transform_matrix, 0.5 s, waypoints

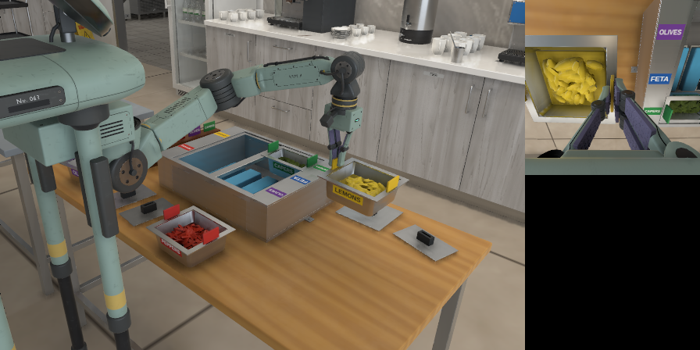R 691 -321 233, 0 1 -100, 0 100 1, 5. Base. Camera -293 -947 750, 66 60 -44, 68 -73 2
matrix: -1.000 0.000 0.002 0.691 0.000 1.000 0.007 -0.321 -0.002 0.007 -1.000 0.233; gripper: 0.005
base: 0.000 0.000 0.000

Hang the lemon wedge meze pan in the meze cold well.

matrix: -1.000 0.000 -0.002 0.724 0.000 1.000 -0.011 -0.130 0.002 -0.011 -1.000 0.275; gripper: 0.000
